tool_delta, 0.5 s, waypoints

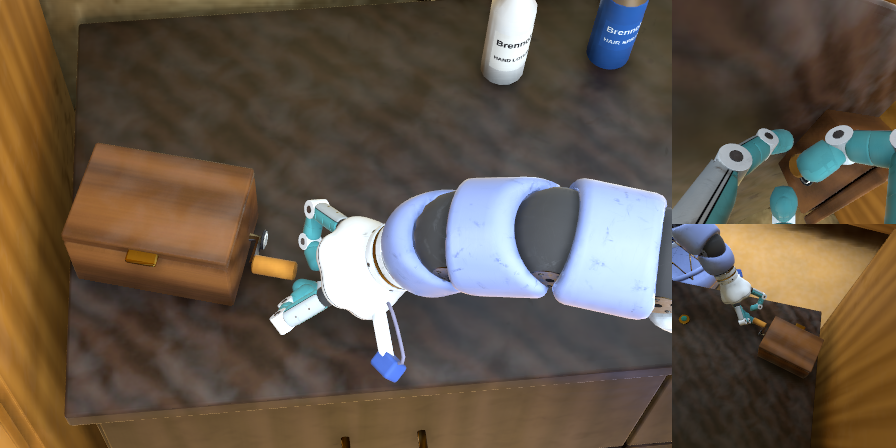R -28 950 510, -53 81 25, -81 -57 14, 10, tips 0 0 147, 17 9 109, -17 9 108. Camera 980, 0 85 52, 100 0 0

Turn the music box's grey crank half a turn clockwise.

R501522499500499500501t500500500i500500500m500500500
